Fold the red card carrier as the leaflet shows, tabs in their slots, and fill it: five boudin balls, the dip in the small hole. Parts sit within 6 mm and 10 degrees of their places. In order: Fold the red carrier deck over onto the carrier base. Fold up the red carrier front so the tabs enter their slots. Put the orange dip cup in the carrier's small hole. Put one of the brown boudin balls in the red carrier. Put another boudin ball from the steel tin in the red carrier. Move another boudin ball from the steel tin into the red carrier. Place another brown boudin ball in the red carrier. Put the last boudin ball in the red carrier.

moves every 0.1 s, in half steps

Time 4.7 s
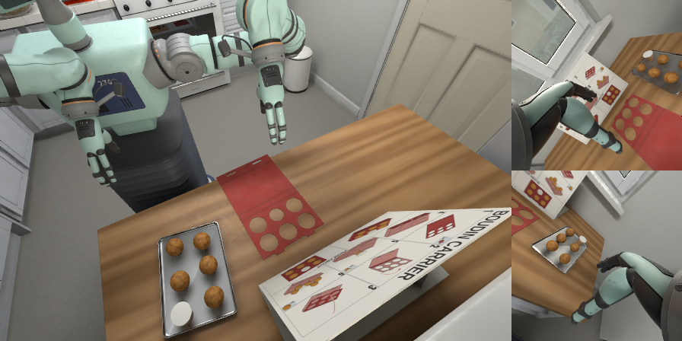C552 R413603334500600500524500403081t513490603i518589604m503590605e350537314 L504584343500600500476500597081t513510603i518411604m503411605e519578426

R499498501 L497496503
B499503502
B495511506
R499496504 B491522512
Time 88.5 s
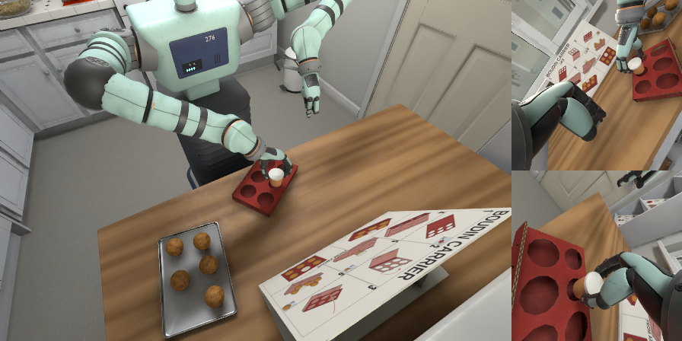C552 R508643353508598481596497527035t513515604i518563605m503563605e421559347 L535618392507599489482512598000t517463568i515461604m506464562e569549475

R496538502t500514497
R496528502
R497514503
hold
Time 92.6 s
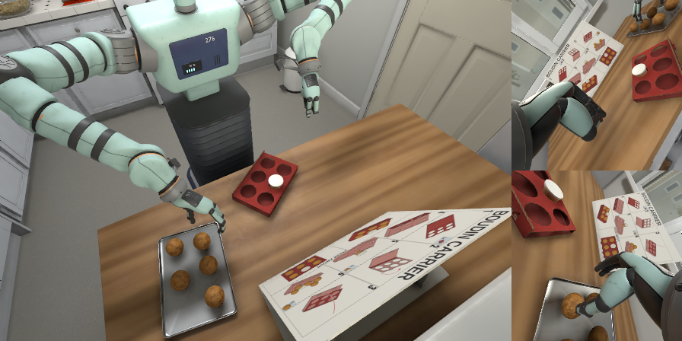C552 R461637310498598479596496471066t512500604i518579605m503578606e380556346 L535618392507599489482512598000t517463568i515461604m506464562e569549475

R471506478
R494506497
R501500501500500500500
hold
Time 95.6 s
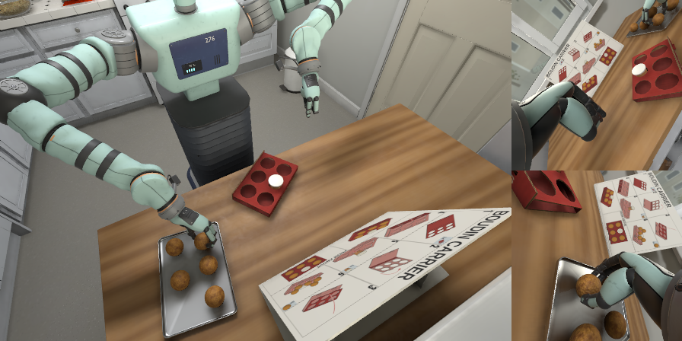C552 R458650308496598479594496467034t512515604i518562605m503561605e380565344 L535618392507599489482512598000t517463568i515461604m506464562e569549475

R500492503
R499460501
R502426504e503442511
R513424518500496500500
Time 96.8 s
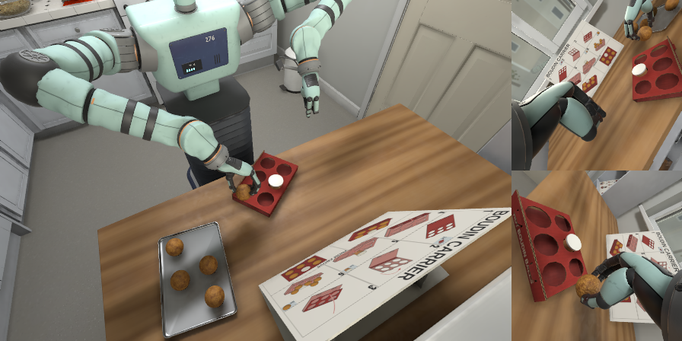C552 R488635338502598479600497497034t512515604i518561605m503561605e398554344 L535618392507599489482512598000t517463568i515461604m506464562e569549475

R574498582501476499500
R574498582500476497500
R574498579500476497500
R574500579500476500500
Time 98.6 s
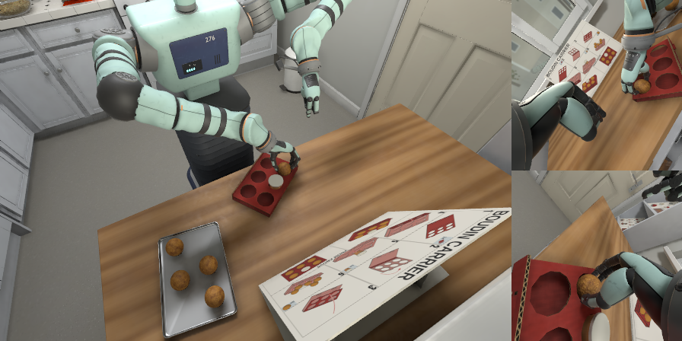C552 R516649367509598481596496527034t512515604i518561605m503561605e430568349 L535618392507599489482512598000t517463568i515461604m506464562e569549475

hold
hold
hold
Rt500508499i500495499m500497500
Rt501500500i500499500m500499500
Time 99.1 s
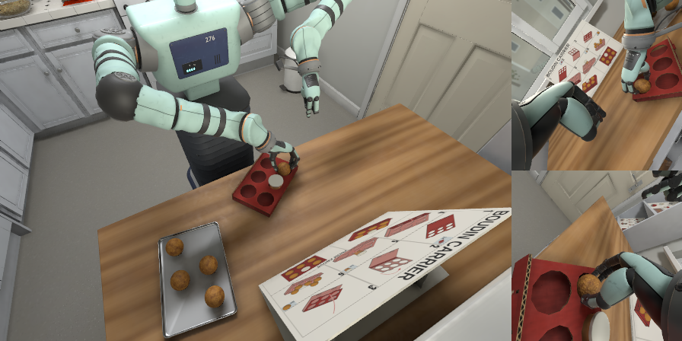C552 R515649367509598481596496527035t512514605i518562605m503561605e429568349 L535618392507599489482512598000t517463568i515461604m506464562e569549475

Rt500499500i500501500m500501500
Rt500499500i500502500m500502500
Rt500499500i500502500m500503500
Rt500498500i500503500m500503500
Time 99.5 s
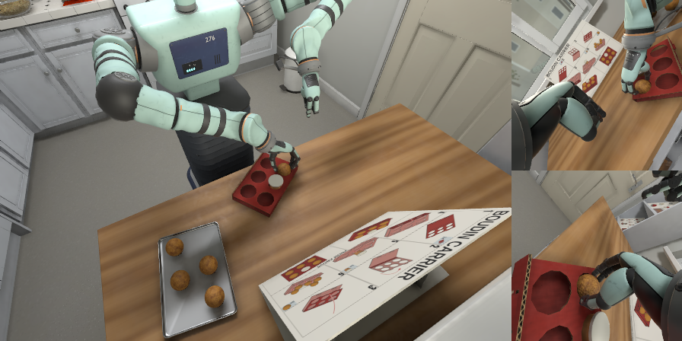C552 R515649367509598481596496527039t513512605i518564605m503564605e430568349 L535618392507599489482512598000t517463568i515461604m506464562e569549475

Rt500493500i500508500m500509500
Rt500488500i500513500m500514500
Ri500512500m501512500
hold
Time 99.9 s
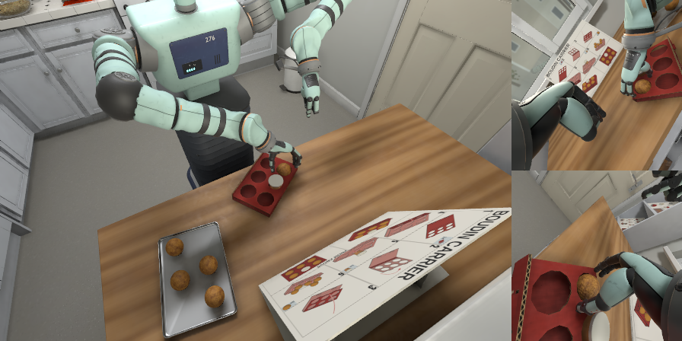C552 R515649367509598481596496527063t512501605i518577606m503577606e430568349 L535618392507599489482512598000t517463568i515461604m506464562e569549475

hold
hold
R496496502
R496492502
R497472500
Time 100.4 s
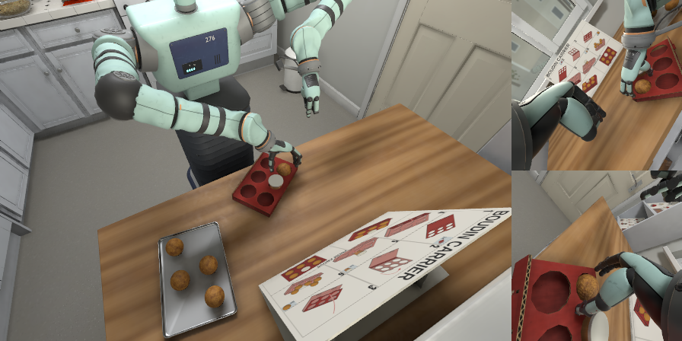C552 R515648366509598481596496527066t512500605i518579606m504578605e429568349 L535618392507599489482512598000t517463568i515461604m506464562e569549475

R496442499
R486436486500502500500
R469452463500504500500
R453474439500506500500
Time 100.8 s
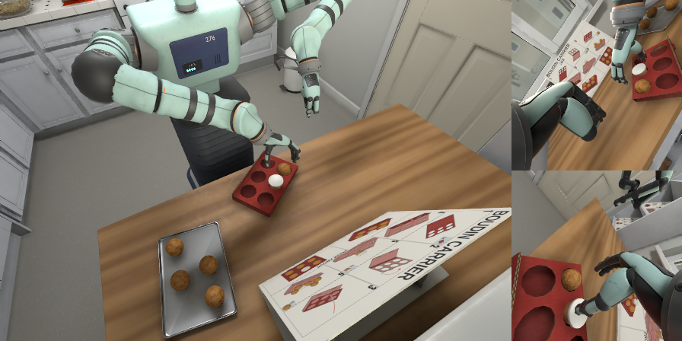C552 R511637360509598481597496525066t513500605i518579606m504578605e425557349 L535618392507599489482513598000t517463568i515461604m506464562e569549475

R443490423500508500500e452474490
R439498417500508500500e453480491
R437500415500508500500e447492488
R437500415499510501500e443510484
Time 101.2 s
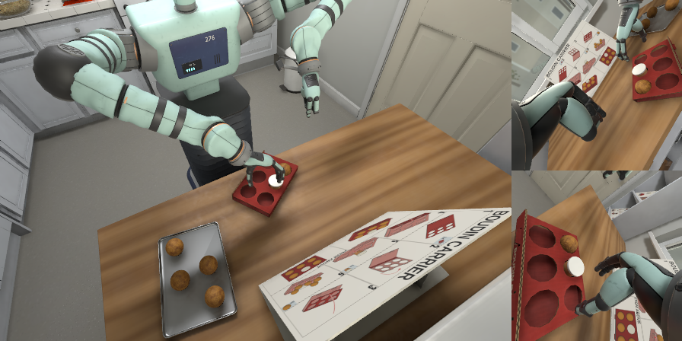C552 R498637341508598480598496519066t512500605i518579606m504578605e413553346 L535618392507599489482512598000t517463568i515461604m506464562e569549475

R437500415500510503500e439522483
R437500415501508501500e433534483
R437500415500508500500e435544485
R437500415497510500500
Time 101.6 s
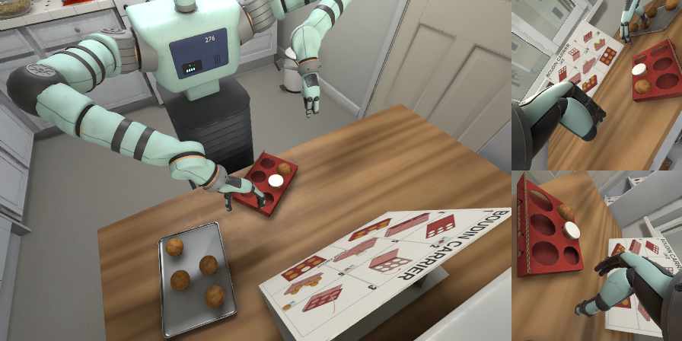C552 R485637322506598480599496512066t513500605i518579606m504578605e398559343 L535618392507599489482512598000t517463568i515461604m506464562e569549475

R439498417497510500500
R440498415500508500500
R439498414500508500500
R439500414500510500500
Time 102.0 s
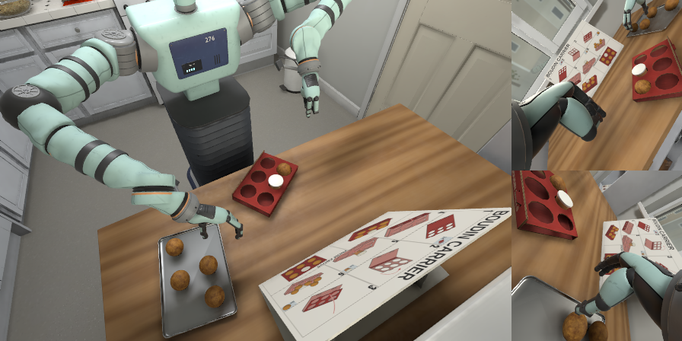C552 R471637303504598480600497505066t513500605i518579606m504578605e387568342 L535618392507599489482512598000t517463568i515461604m506464562e569549475

R440500415500510500500
R453502436e497520500
R477504472497504500500e504510498
R496502496
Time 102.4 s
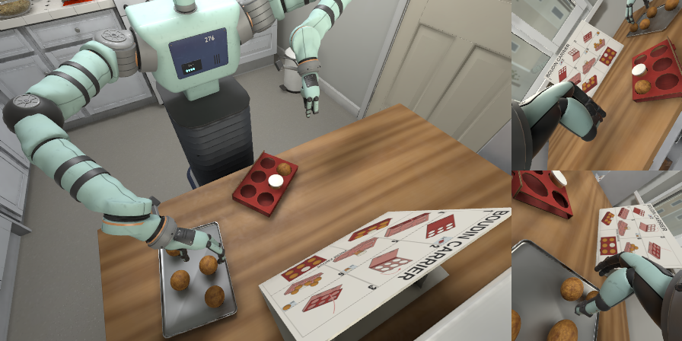C552 R463639292504598480600496501066t513500605i518579606m504578605e384573342 L535618392507599489482512598000t517463568i515461604m506464562e569549475

R500500503
hold
hold
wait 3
R502496504
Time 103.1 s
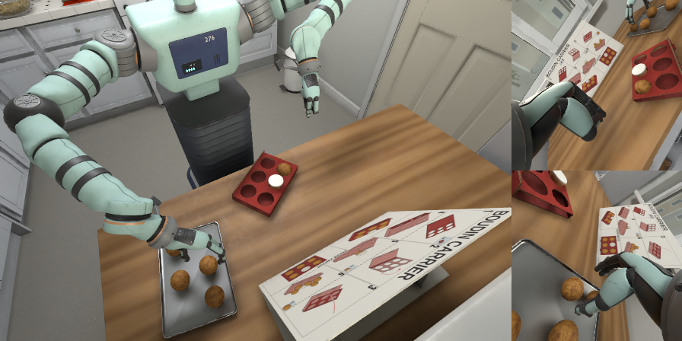C552 R463639292503598479600497501066t513500605i518579606m504578605e384573342 L535618392507599489482512598000t517463568i515461604m506464562e569549475

hold
hold
hold
R502514504t500504500i500496500m500495500
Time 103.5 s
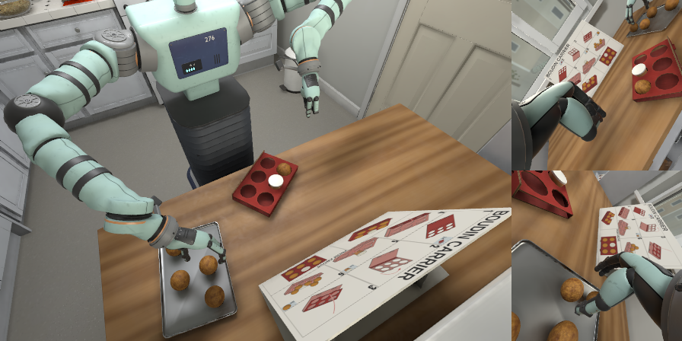C552 R464639292503598479600497501066t513500605i518579606m504578605e385573342 L535618392507599489482512598000t517463568i515461604m506464562e569549475

R503534506
R500540503t500504500i500496500m500495500
R499536501t500504500i500496500m500495500
R500526503t500504500i500496500m500495500
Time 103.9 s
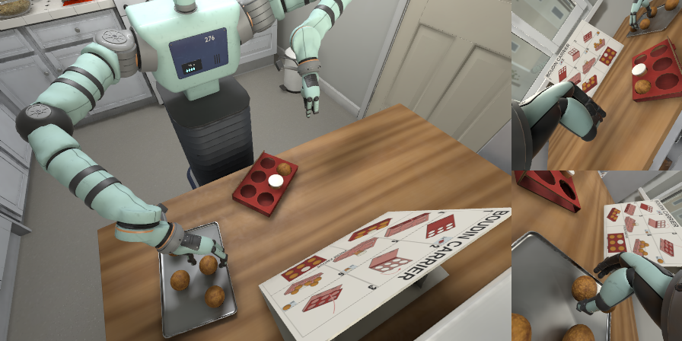C552 R464648292503598479600497501055t513505605i518573606m504571606e386578342 L535618392507599489482512598000t517463568i515461604m506464562e569549475

R500514503t500504500i500496500m500495500
Rt500504500i500496500m500495500
Rt500504500i500496500m500495500
Rt500504500i500495500m500494500
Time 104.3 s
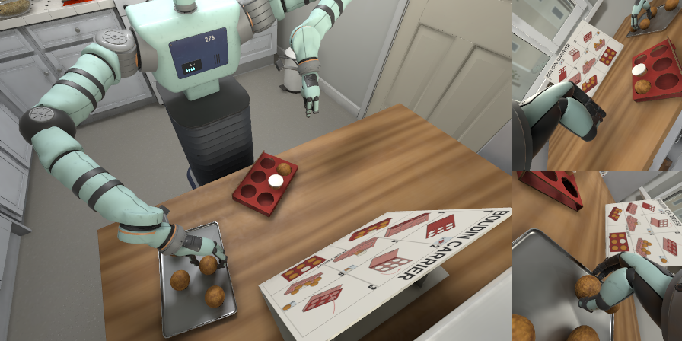C552 R464650292503598479600497501045t513509605i518568606m504565606e386580342 L535618392507599489482512598000t517463568i515461604m506464562e569549475

Rt500504500i500495500m500494500
Rt500504500i500495500m500494500
Rt500499500i500494500m500499500
Rt500499500i500494500
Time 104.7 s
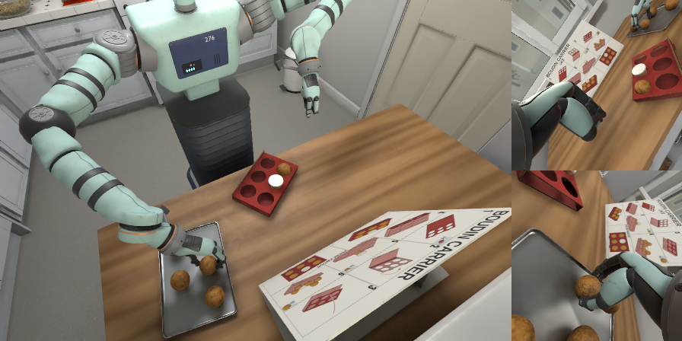C552 R464650292503598479600497501039t513510605i518562606m504561606e386580342 L535618392507599489482512598000t517463568i515461604m506464562e569549475

Rt500501500i500499500m500498499
Rt500509499i500497499m500496499
Rt501514499i500495499m500495499
Rt501511499m500496499
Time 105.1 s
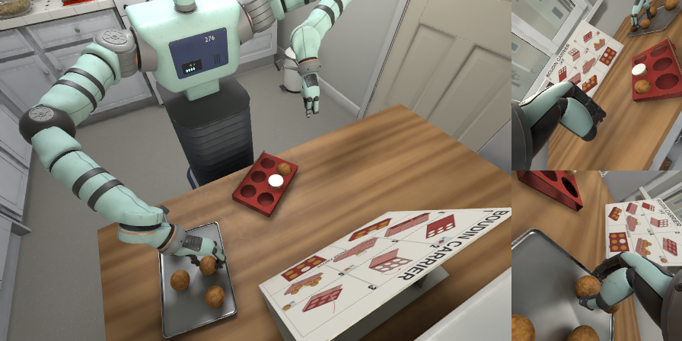C552 R464650292503598479600497501036t513512605i518561605m504560605e386580342 L535618392507599489482512598000t517463568i515461604m506464562e569549475

Rt501511499i500494499
R499492501
R499460501m500495499
R500428506e494458500
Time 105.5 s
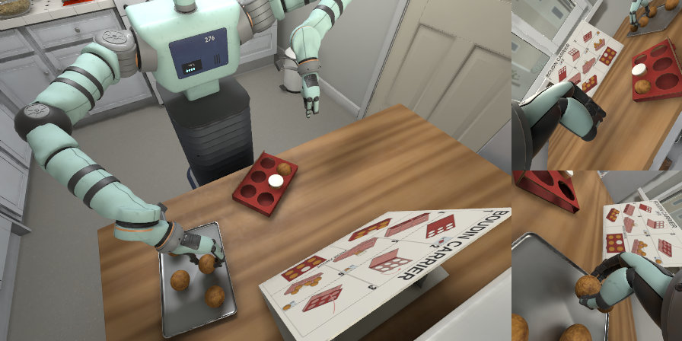C552 R464644292504598479600497501035t513513605i518560605m504560606e386578342 L535618391507599489482512598000t517463568i515461604m506464562e569549475

R506426520500498500500e496452502
R515440536500494500500t500511498
R527464562500490500500i499494498m500495498
R537486585501486501500t500513498i499493498
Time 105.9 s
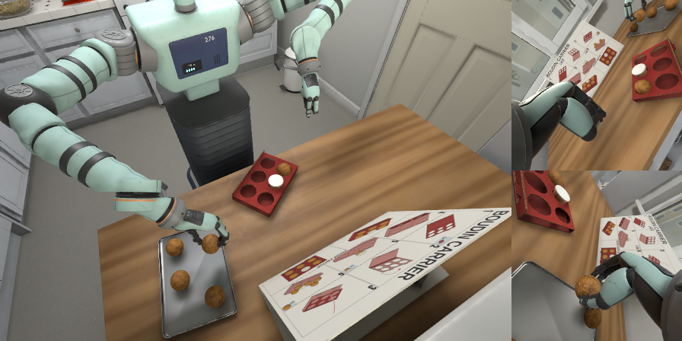C552 R469634303505598479600497506034t513513604i518560605m503559605e384568343 L535618392507599489482512598000t517463568i515461604m506464562e569549475

R542494595501484501500t500514498i499492498m500494498
R543498599501482499500e521474501
R543498599501482499500t500516497i500491498m501493498e531478499
R543498599500484500500e537482499
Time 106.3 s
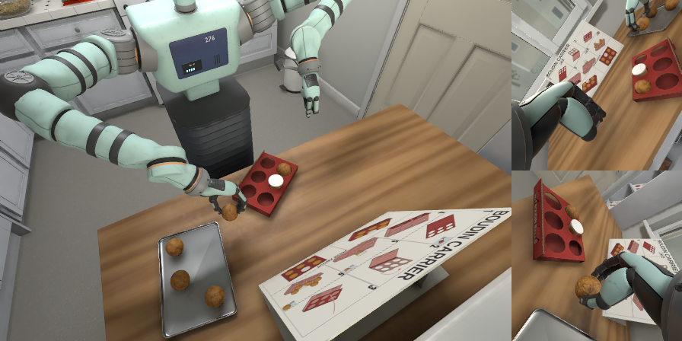C552 R479634324507598480598497519034t513513604i518560605m503559605e388562343 L535618392507599489482512598000t517463568i515461604m506464562e569549475

R545498601500484500500e544480500
R545498601503484500500e552474503
R543498599503484500500e558474506
R543500599500484500500e560480507
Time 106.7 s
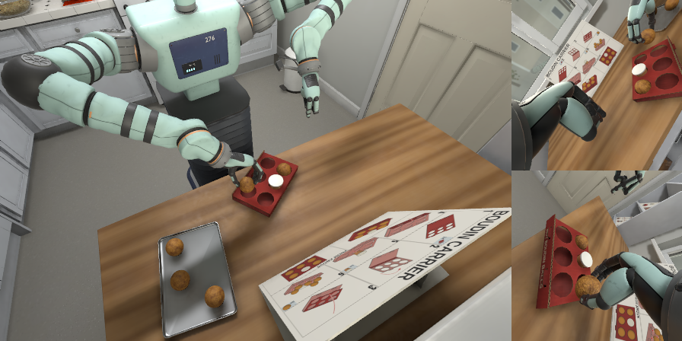C552 R489634345509598481595497531033t513513604i518560605m504559605e398556344 L535618392507599489482512598000t517463568i515461604m506464562e569549475

R542498601500484500500e561486509
R540500600500484500500e562492510
R542500598501484499500
R539502592501484499500
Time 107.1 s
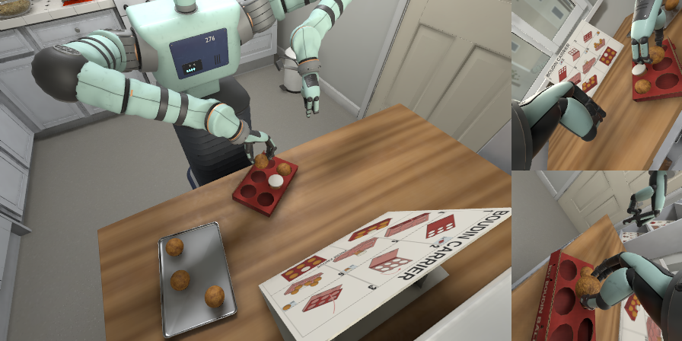C552 R499635366512598482591497542033t513513604i518560605m504559605e412553346 L535618392507599489482512598000t517463568i515461604m506464562e569549475

R527518567500488500500
R515534542
R505544521501498499500
R497544506
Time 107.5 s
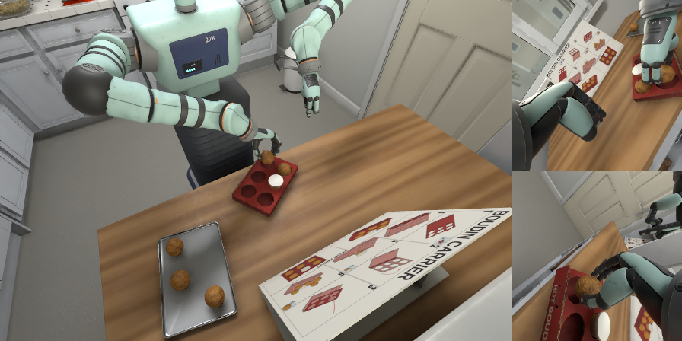C552 R502644374512598483589497546033t513513604i518560605m504559605e419562346 L535618392507599489482512598000t517463568i515461604m506464562e569549475

R497536500
R497528500
R496514502
R497502503
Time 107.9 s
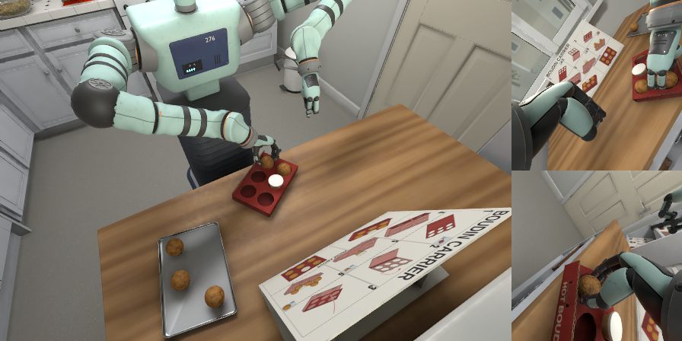C552 R502649374513598483589497546033t513513604i518560605m504559605e419569345 L535618392507599489482512598000t517463568i515461604m506464562e569549475

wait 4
R497498500
R496498499
hold
hold
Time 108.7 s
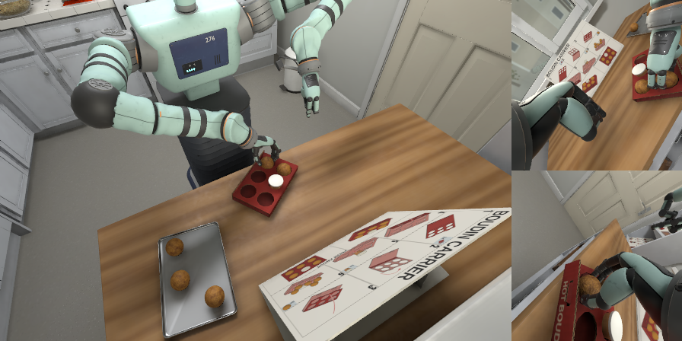C552 R502649374513598483589497546034t513513604i518560605m504559605e419569345 L535618392507599489482512598000t517463568i515461604m506464562e569549475

hold
Rt500508499i499495499m500496499
Rt501500500i500499500m500499500
R497496503t500499500i500501500m500501500
Rt500499500i500502500m500502500
Rt500499500i500502500m500503500
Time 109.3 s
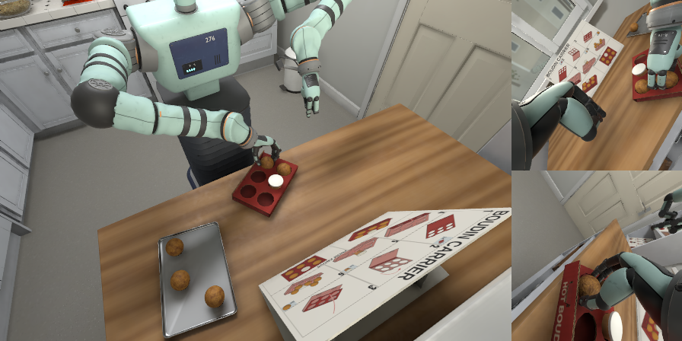C552 R502649374513598483589497546038t513511604i518561605m504561606e419569345 L535618392507599489482512598000t517463568i515461604m506464562e569549475

Rt500498500i500503500m500503500
Rt500493500i500509500m500510500
Rt499488500i500514500m500515500
Rt499491500i500513500m500513500
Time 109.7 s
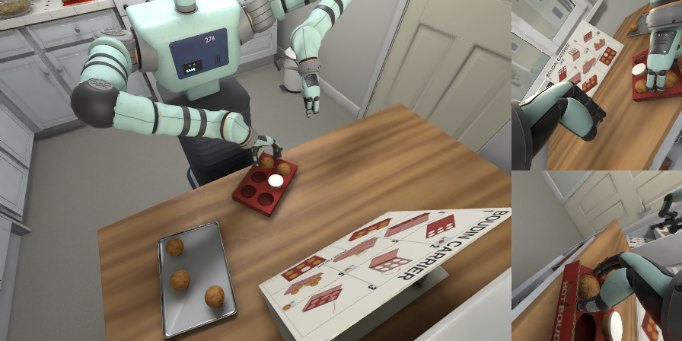C552 R502649374513598483589497546058t513502605i518573605m504574606e419569345 L535618392507599489482512598000t517463568i515461604m506464562e569549475

hold
Rt500499500
hold
R497496500
R497492500
